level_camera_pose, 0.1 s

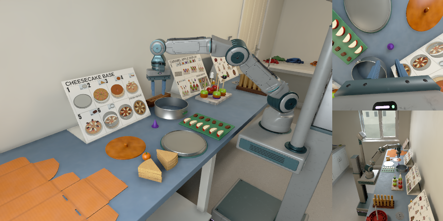R -29 353 988, 1 100 1, -96 1 -29, 42. Base. Camera 544, 1 42 91, 100 -3 0
R493588497501600501404501471042 B500500500

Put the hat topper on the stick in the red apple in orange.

R490601494501600501406501467042
